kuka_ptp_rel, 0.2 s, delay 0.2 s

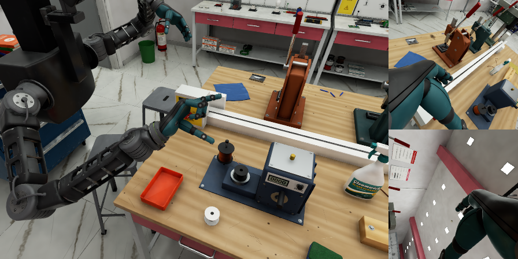R joints 46 50 -28 102 -26 -7 38, 699 -279 465, 100 -8 4, 2 69 72, 72, tips 15 -12 123, 15 105 124, 6 43 75, -10 40 66. L joints 93 67 -46 122 85 -93 122, 473 227 486, 38 -71 -59, -68 -65 34, 96, tips 15 12 123, 21 -106 124, 4 -106 125, -13 -107 122. Torso joints 298. Base. Camera 747 -769 859, -15 73 -66, 98 20 0

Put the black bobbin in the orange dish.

R: PTP_REL {A1 -0.86, A2 -3.80, A3 -0.99, A4 -3.63, A5 11.09, A6 -8.33, A7 10.28}
R: GRIP(71.5)
